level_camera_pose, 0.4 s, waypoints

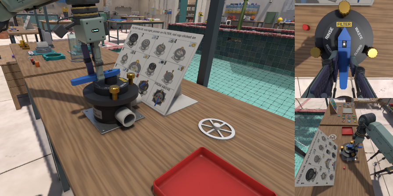R -141 168 493, 8 99 6, 62 0 -79, 24. Camera 331, 1 45 89, 100 -3 0
R465542373508599506562500421024

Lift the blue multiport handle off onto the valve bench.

R465535374500600500562500422020
